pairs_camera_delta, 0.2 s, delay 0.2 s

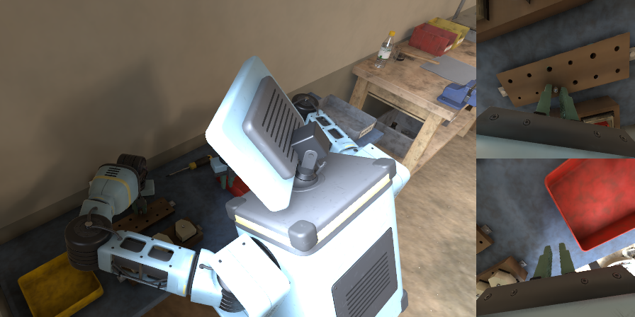R -40 90 1185, -7 73 68, 91 -22 34, 15. L -335 176 1154, -7 74 67, -98 9 -19, 17. Base. Camera 973, 7 -73 -68

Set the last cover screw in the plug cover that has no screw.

R: position x=+0 y=+0 z=+0 | L: position x=+0 y=+1 z=+1 rotation rx=+0.1 ry=-0.1 rz=+0.0 grip=-17
